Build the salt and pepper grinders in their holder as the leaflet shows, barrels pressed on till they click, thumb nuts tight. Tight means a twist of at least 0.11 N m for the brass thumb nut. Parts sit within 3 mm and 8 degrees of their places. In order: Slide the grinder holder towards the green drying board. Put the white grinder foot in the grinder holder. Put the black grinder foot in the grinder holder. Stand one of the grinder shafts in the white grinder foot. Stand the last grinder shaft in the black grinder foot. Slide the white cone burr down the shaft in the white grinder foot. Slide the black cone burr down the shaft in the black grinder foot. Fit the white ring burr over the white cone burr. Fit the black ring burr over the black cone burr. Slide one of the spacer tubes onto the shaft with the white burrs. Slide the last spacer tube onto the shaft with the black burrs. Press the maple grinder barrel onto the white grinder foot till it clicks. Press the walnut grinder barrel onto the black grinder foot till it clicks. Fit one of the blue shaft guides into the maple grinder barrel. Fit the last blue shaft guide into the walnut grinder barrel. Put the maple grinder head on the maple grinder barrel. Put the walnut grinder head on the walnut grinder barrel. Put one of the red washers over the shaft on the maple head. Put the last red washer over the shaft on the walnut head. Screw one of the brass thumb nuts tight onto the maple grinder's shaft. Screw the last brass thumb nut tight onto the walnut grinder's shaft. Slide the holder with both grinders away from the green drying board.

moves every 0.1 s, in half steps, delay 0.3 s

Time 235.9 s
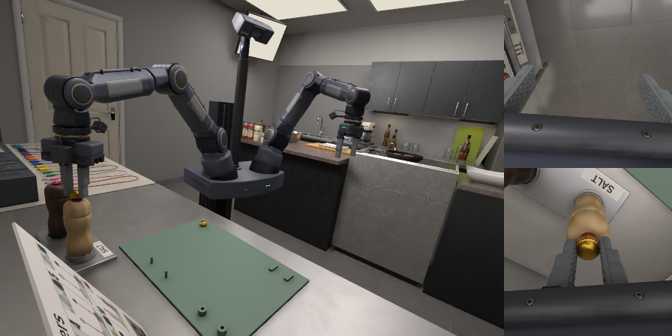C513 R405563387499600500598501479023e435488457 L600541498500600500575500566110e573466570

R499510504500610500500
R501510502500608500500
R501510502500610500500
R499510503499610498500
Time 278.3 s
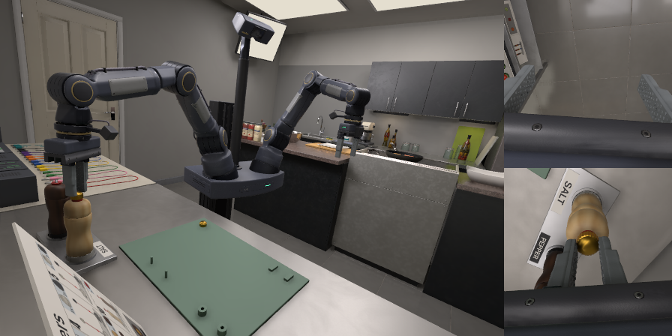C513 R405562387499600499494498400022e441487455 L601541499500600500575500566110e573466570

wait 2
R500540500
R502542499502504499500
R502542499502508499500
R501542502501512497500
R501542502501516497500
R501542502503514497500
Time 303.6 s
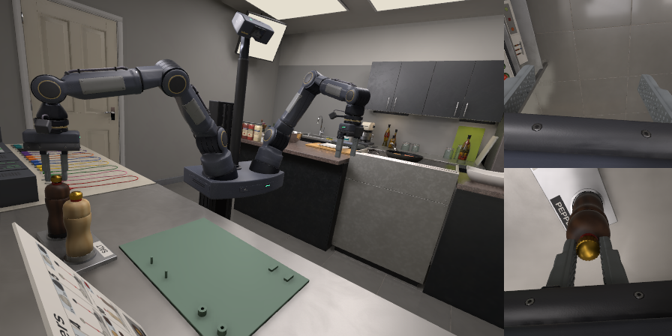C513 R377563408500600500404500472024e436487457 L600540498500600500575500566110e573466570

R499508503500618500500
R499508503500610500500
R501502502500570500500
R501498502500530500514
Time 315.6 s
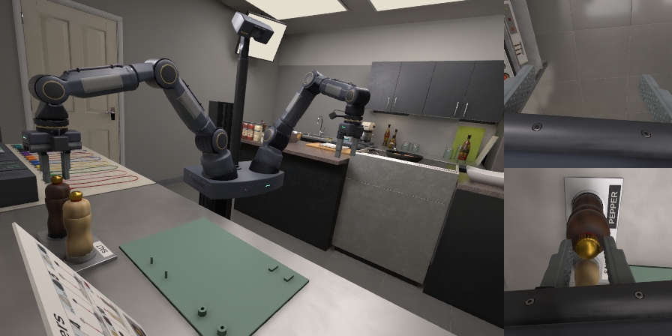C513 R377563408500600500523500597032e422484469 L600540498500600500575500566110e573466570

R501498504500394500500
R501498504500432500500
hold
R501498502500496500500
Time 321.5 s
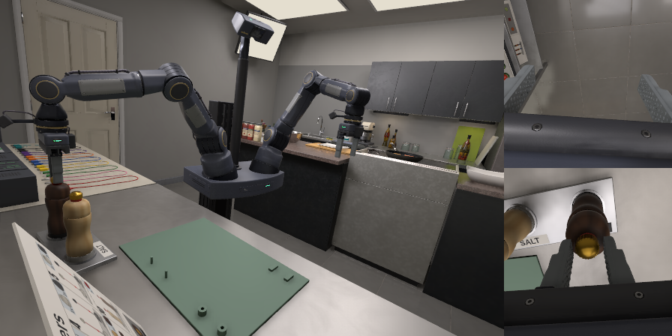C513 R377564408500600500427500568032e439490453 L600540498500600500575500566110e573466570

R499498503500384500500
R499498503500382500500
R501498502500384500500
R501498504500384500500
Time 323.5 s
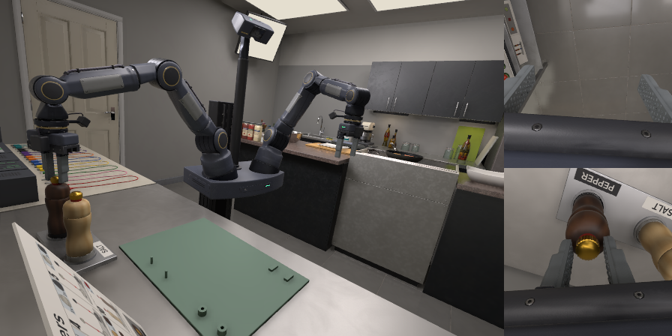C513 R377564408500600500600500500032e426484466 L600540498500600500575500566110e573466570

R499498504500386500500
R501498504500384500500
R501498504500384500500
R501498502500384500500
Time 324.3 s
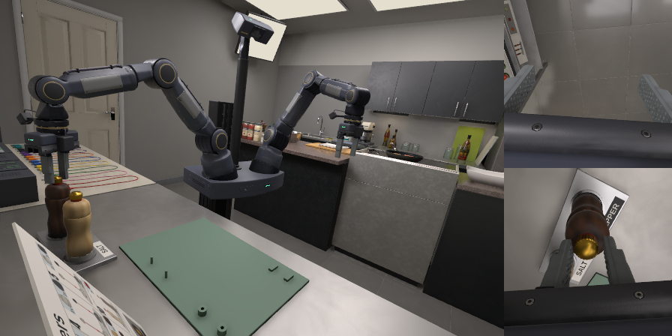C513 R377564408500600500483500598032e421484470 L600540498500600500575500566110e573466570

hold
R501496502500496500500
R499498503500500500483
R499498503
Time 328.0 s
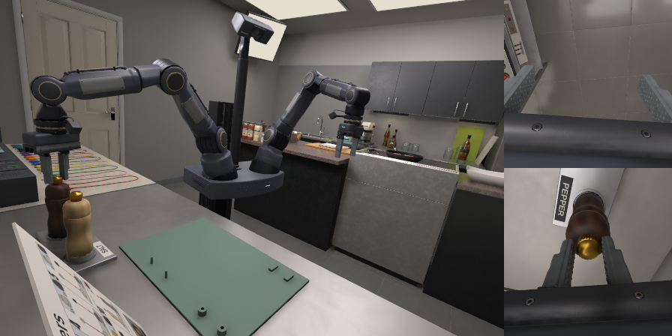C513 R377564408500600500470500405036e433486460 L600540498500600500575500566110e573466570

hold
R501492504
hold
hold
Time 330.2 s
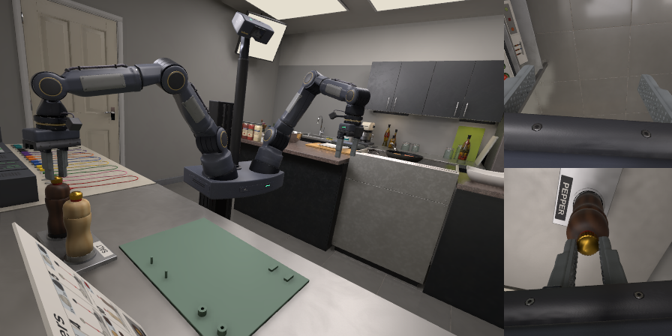C513 R377562408499600500469500405022e433485460 L600541498500600500575500566110e573466570

R503538501
hold
hold
R502540499
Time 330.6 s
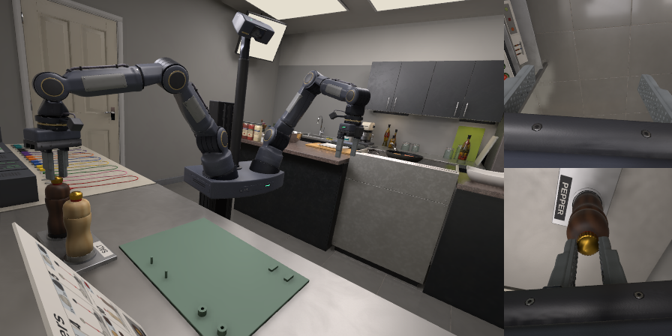C513 R377562408498600499469499405022e433485460 L601541499500600500575500566110e573466570

hold
R502540499503504497500
R502542499503508497500
R500540500501512497500
R500540500501516497500
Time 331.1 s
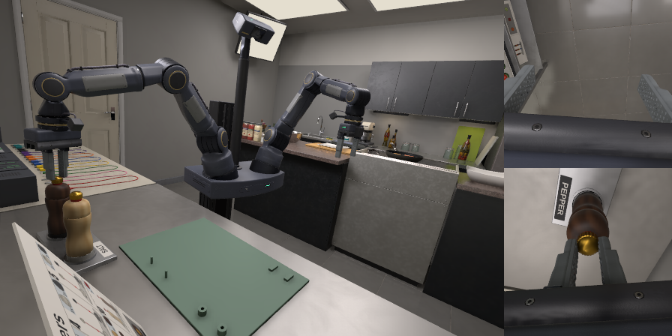C513 R377562408498600500468499405021e433485460 L601541499500600500575500566110e573466570

R500540500501520497500
R502540499501520497500
R502540499501516497500
R502540499501510497500
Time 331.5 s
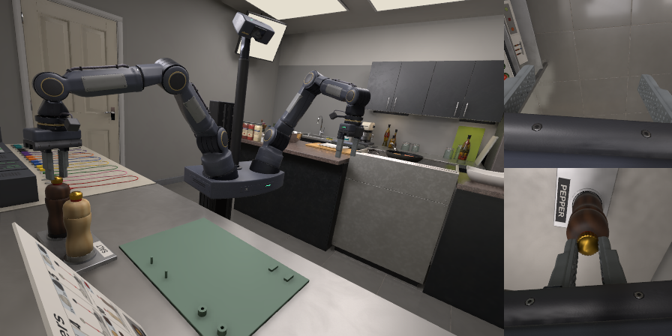C513 R377562408498600499459499409021e433486460 L601541499500600500575500566110e573466570

R500540500501508497500
R500540500501506497500
R500540500501506497500
R502540499504508499500
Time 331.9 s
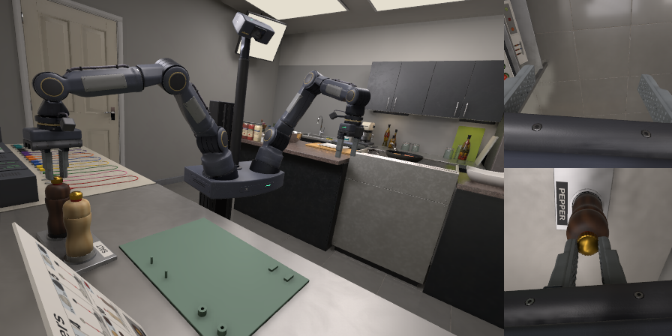C513 R377562408499600499451499413021e434486459 L601541499500600500575500566110e573466570

R503540501504508499500
R503540501501508497500
R501540502501506497500
R501542502501506497500
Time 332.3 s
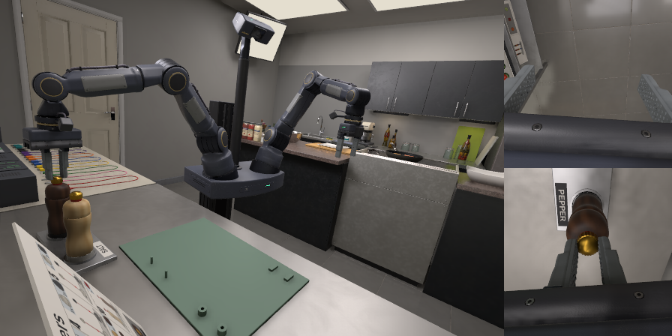C513 R377562408498600500447499415021e434486459 L601541499500600500575500566110e573466570

R500542500503508497500
R500540500503508497500
R500540500501512497500
R503540501501516497500
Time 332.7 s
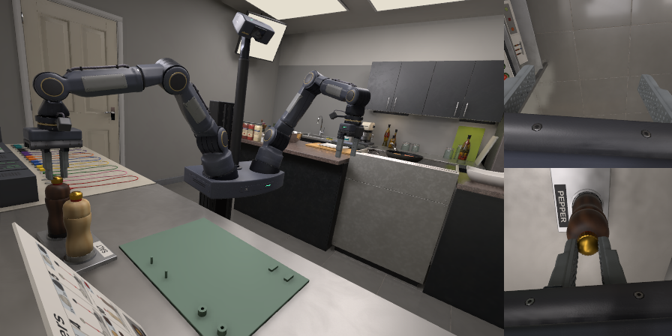C513 R377562408499600499444499417021e434486459 L601541499500600500575500566110e573466570

R503542501502516499500
R501542502504512499500
R501542502503508497500
R500540500503508497500
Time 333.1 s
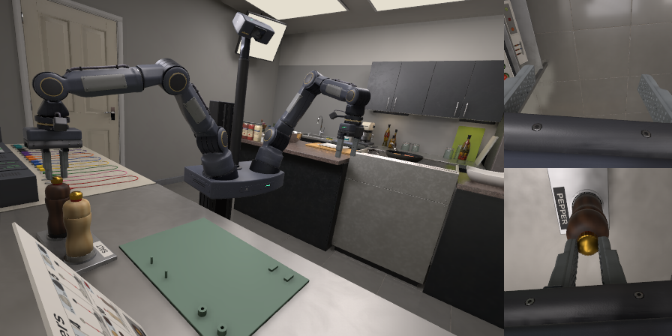C513 R377562408498600499436498423021e434486459 L601541499500600500575500566110e573466570

R501540502501508497500
R501542502501506497500
R501542502501506497500
R500542500504508499500
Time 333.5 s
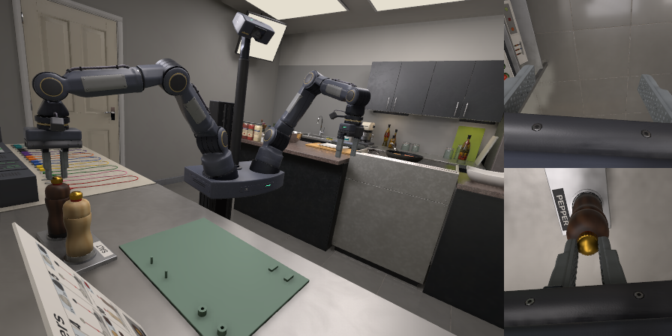C513 R377562408499600499433499426021e434486459 L601541499500600500575500566110e573466570

R500542500504508499500
R502540499503508497500
R503540501501508497500
R501542502501508497500
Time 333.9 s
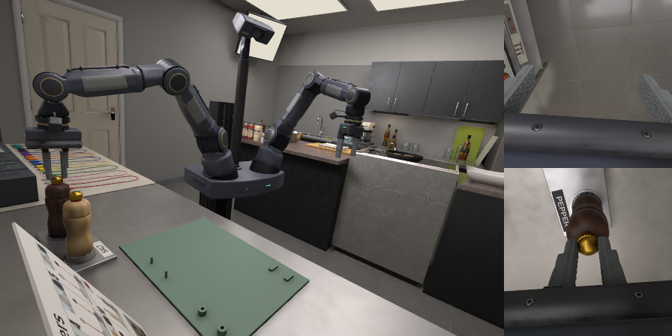C513 R377562408498600499429499429021e435486458 L601541499500600500575500566110e573466570

R501542502501512497500
R501540502503518497500
R500542500504520499500
R495502498500494500500
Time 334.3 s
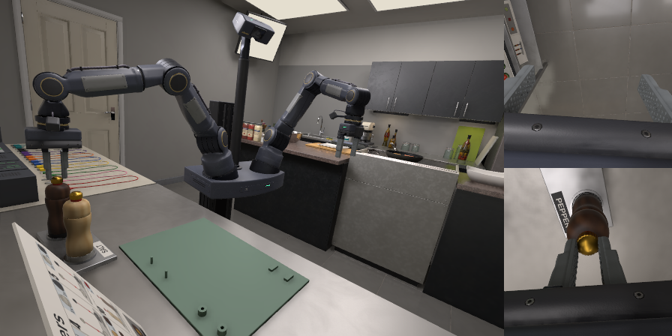C513 R377562408499600499425498433021e435486458 L601541499500600500575500566110e573466570

hold
hold
R501510504
hold
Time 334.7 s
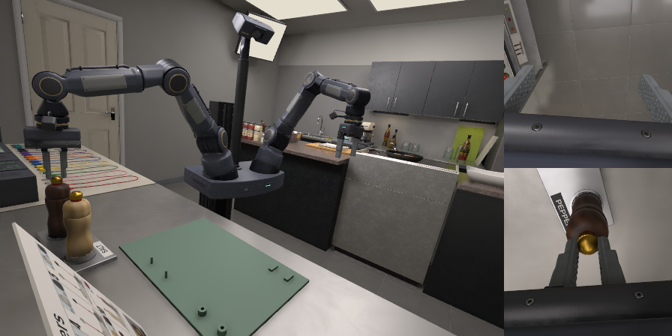C513 R377561407499600499425498434016e435486459 L600540498500600500575500566110e573466570

hold
R503510503
R505508507
R504504505
R501502504500500500505
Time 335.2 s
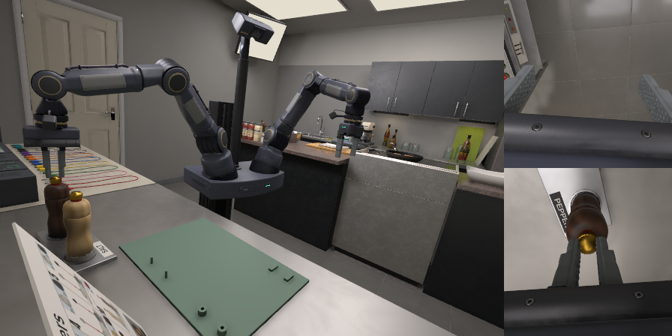C513 R377561408499600499425498434016e435486459 L600540498500600500575500566110e573466570

R501498502
hold
R501496502
hold
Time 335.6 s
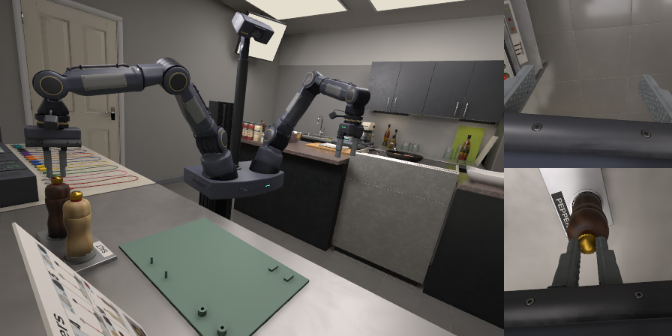C513 R377561408499600499425498434016e435485459 L600540498500600500575500566110e573466570

hold
hold
hold
hold
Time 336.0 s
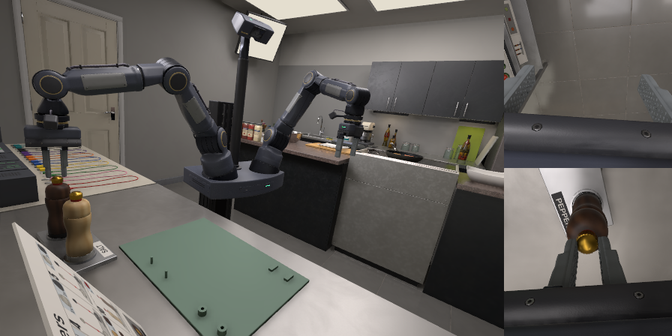C513 R377560408499600499425498434021e435485459 L600540498500600500575500566110e573466570

R502484506500500500540
R504472505500496500540
R508476506499484503540
R510492505499470504540
R513500506500462506529
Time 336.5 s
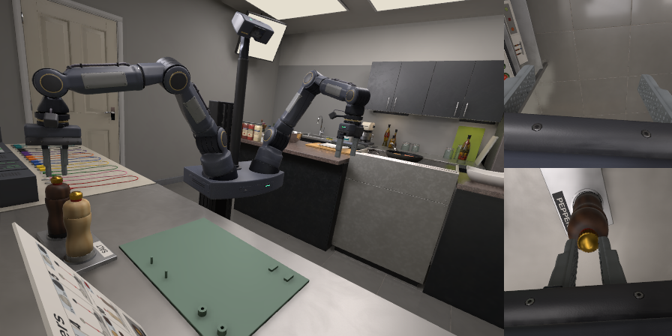C513 R378558408499600499425498434021e436484460 L600540498500600500575500566110e573466570

R513500506500460506500
R515500507500460506500
R515500507500460506500
R515502507501460508500
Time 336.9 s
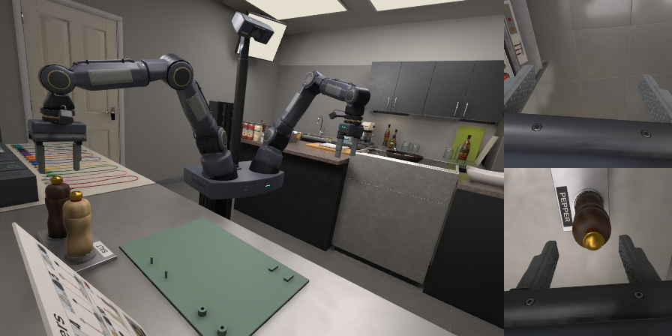C513 R380557409495600498446495416064e438480463 L600540498500600500575500566110e573466570

R515500507500462506500
R517500507500460506500
R515500505500460506500
R515502505500460506500
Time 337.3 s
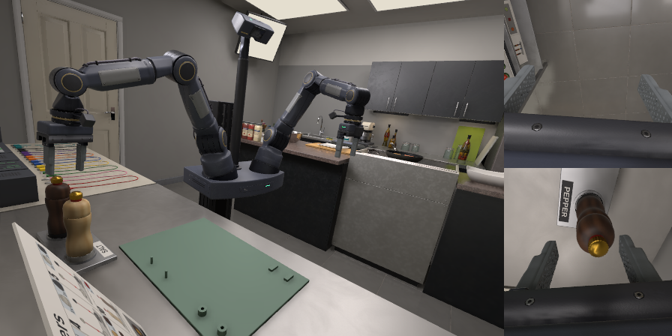C513 R383558410491600496470494405064e440477467 L600540498500600500575500566110e573466570

R515500505500462506500
R517500507500460506500
R515500507500460506500
R515502507500462506500
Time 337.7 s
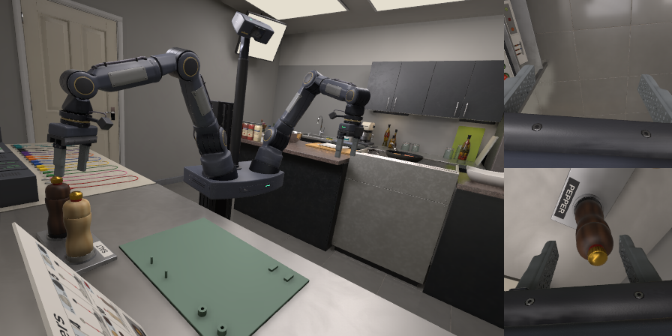C513 R387558410487599493502493400064e440473471 L600540498500600500575500566110e573466570

R515502505498460507500
R517502505500460506500
R515502505500460506500
R515504505501462508500
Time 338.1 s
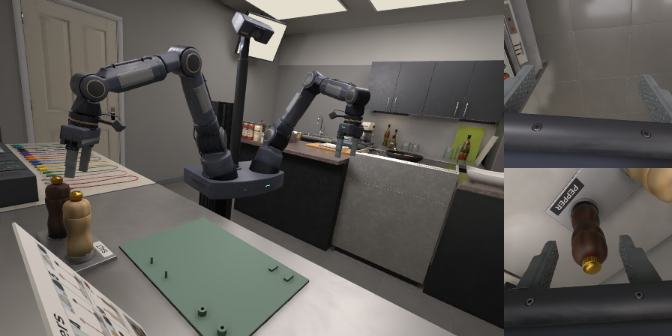C513 R389559411485598489527494404064e441470476 L600540498500600500575500566110e573466570

R515506505500460506500
R513506506500462506500
R513508506500462506500
R514508504498460507500
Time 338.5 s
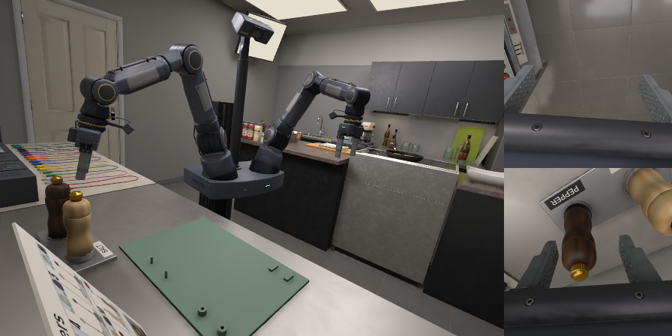C513 R393560412484598485553496415064e441468479 L600540498500600500575500566110e573466570

R515514505500462506500
R522540509499474504500
R529568511501484502500
R529594511
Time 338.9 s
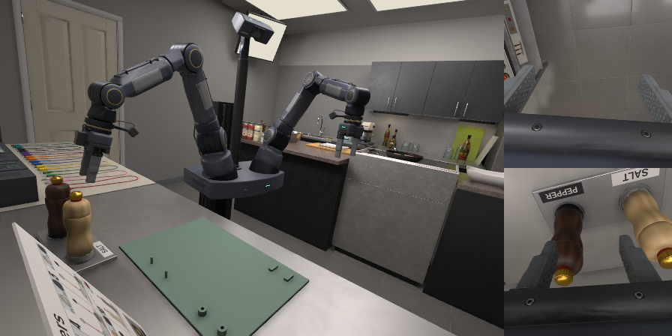C513 R395562412484597481575499433064e440467482 L600540498500600500575500566110e573466570

R524608508500498500500
R522614509
R520608508
R513596506
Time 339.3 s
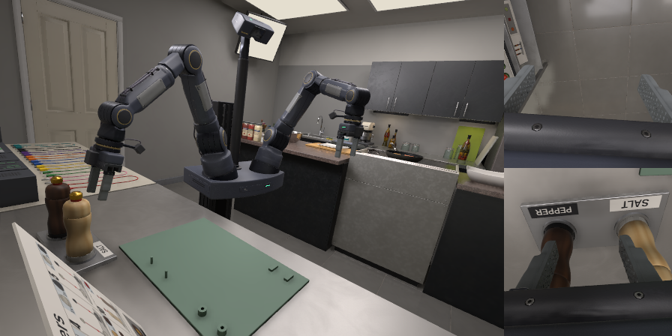C513 R401580413485597480579500439064e440471475 L600540498500600500575500566110e573466570

R505580502
R500554500
R500536500
R500516500
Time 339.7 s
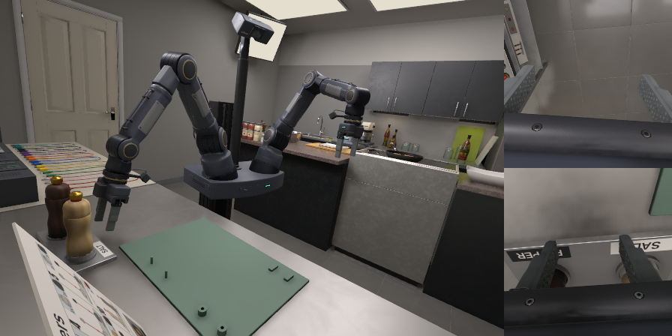C513 R404601414485597480579500439064e438480464 L600540498500600500575500566110e573466570

hold
hold
hold
R497498499
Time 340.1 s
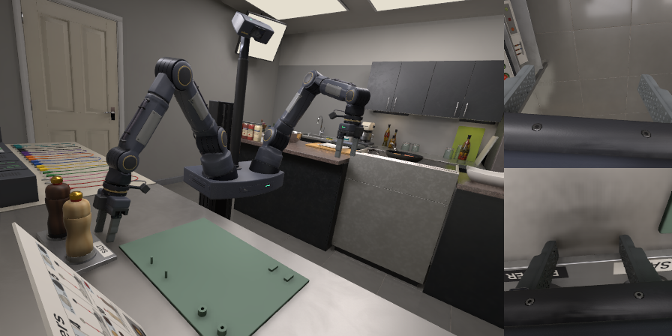C513 R403606414485597480579500439064e437483461 L600540498500600500575500566110e573466570

R494498496
R494498494
R493498492
R492498490
R490498491
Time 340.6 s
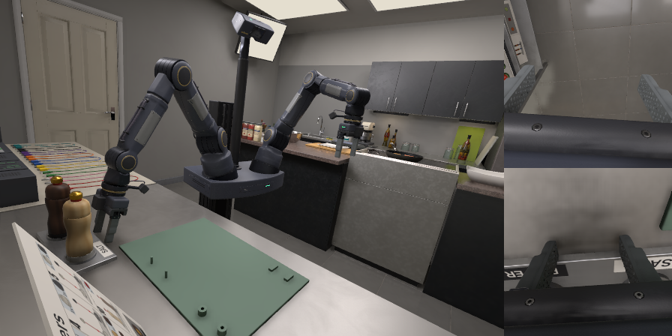C513 R403606413485597480579500439064e436484460 L600540498500600500575500566110e573466570

R486496486
R482496479
R477494472495500504500
R471494466
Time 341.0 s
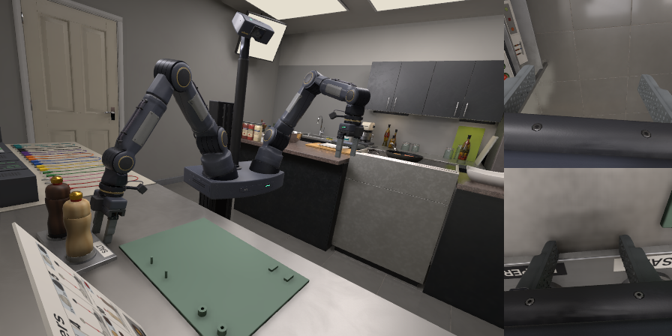C513 R402606412486597482579500439064e436485459 L601541499500600500575500566110e573466570

R464494460
R464494458
R464494460
R461492456
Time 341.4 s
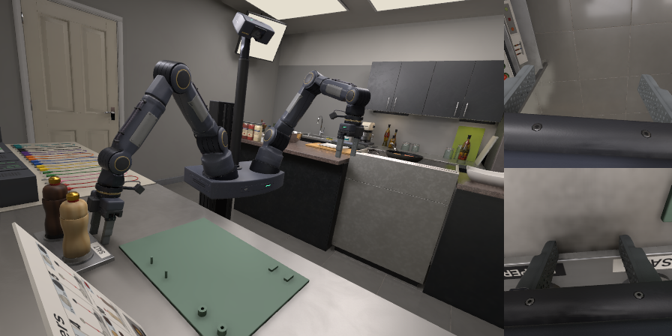C513 R400606409486598483579500439064e435487458 L601541499500600500575500566110e573466570

R461492456
R468496465
R471494466
R471494466
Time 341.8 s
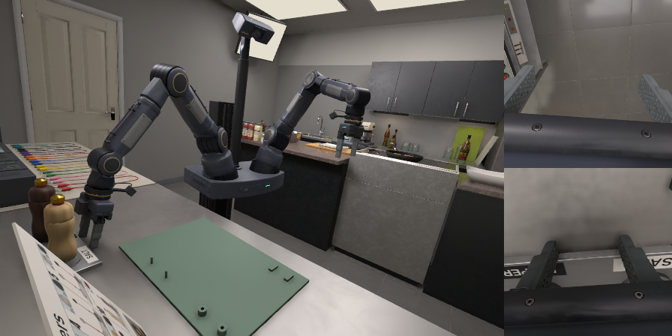C513 R395606403486597482579500439064e434490456 L601541498500600500575500566110e573466570

R470494464
R468494465
R472494470
R475494473
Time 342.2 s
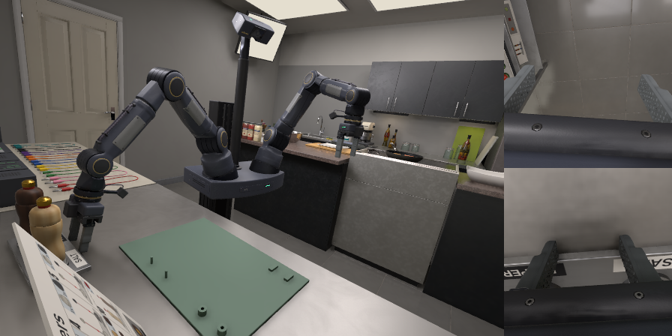C513 R392606399486597482579500439064e432493454 L601541499500600500575500566110e573466570

R478494474
R479494476
hold
hold
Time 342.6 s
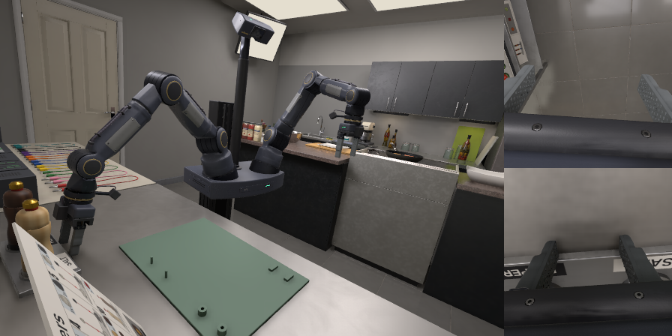C513 R390606395486597482579500439064e431496452 L601540499500600500575500566110e573466570

R488494489
hold
hold
hold
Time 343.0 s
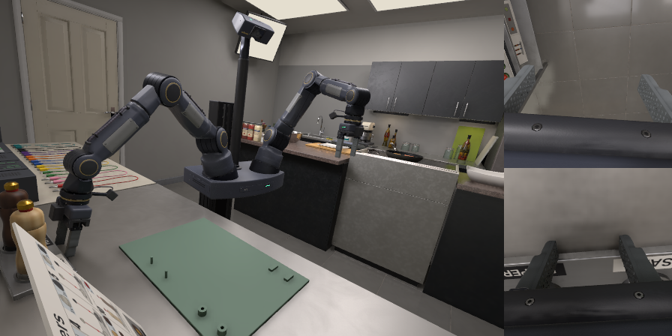C513 R389606394486597482579500439064e431496452 L601541499500600500575500566110e573466570

R499494503
R508492516
R523490534
R534482547500500500540
R543468555503500497540
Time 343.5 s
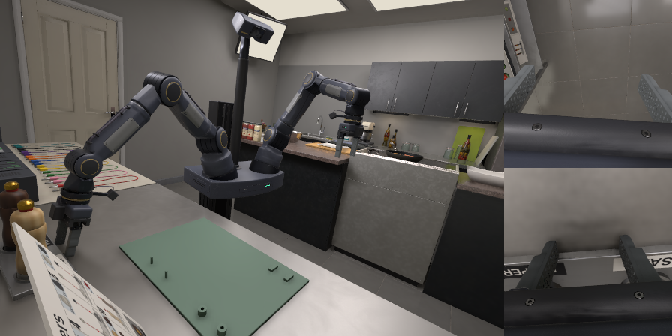C513 R389606395485597480579500439064e431495453 L600540498500600500575500566110e573466570

R544456559507500495540
R549442566510500492540
R555432572511500490539
R556430576513500489500
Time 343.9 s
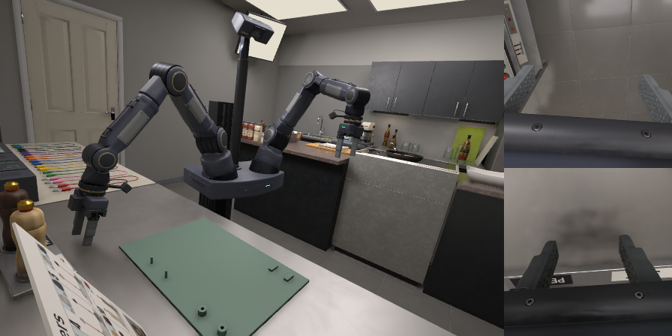C513 R398599407487598483579500439079e435485459 L600540498500600500575500566110e573466570

R559428577514500491500
R556430576514500491500
R553432572514500491500
R542446559512500492500
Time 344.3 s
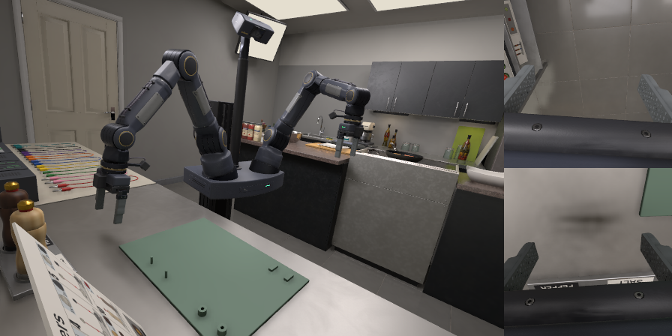C513 R408587420492599490579500439110e440472473 L600540498500600500575500566110e573466570

R527462541508500493500
R514480523
hold
hold
